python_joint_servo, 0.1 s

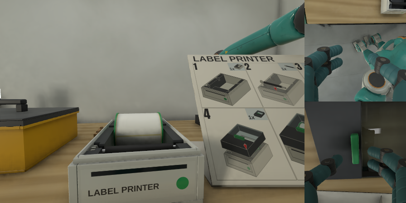R joints 121 101 -102 65 -71 86 -78, 483 -621 93, -1 0 -100, -42 -91 0, 39, tips 0 -29 146, 12 28 147, -12 28 147. L joints 61 138 12 103 -22 102 -78, 292 269 405, 10 -27 -96, -47 -86 19, 41, tips 0 29 146, 12 -28 147, -12 -28 147. Torso joints 363. Base. Head -32 3. Camera 170 -48 152, 85 -52 -5, -52 -85 0
right.servo_j([2.107, 1.755, -1.787, 1.128, -1.237, 1.499, -1.359])
right.gripper.move(0.039)
right.move_thumb(0.000, -0.029, 0.146)
right.move_index(0.012, 0.028, 0.147)
right.move_middle(-0.012, 0.028, 0.147)
left.servo_j([1.059, 2.403, 0.202, 1.791, -0.391, 1.788, -1.362])
left.gripper.move(0.041)
left.move_thumb(0.000, 0.029, 0.146)
left.move_index(0.012, -0.028, 0.147)
left.move_middle(-0.012, -0.028, 0.147)
torso.move(0.363)
base.move(0.000, 0.000, 0.000)
head.move(-0.550, 0.052)

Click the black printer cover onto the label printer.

right.servo_j([2.244, 1.746, -1.961, 1.127, -1.204, 1.472, -1.367])
right.gripper.move(0.040)
left.servo_j([1.059, 2.404, 0.202, 1.790, -0.390, 1.789, -1.362])
left.move_thumb(0.000, 0.030, 0.146)
